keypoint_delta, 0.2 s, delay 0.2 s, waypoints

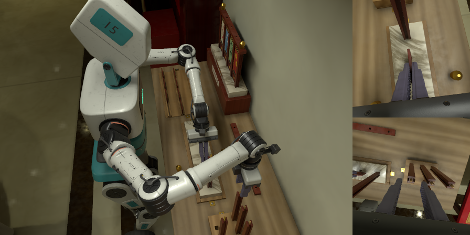R 177 947 483, 0 100 0, 15 0 -99, 43. L 67 1177 734, 6 90 -43, -99 -1 -14, 5. Base. Camera 2029, -4 76 65, 100 6 0

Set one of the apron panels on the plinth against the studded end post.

R499500501500499499500499499 L506511464508500499498499498 B500500500
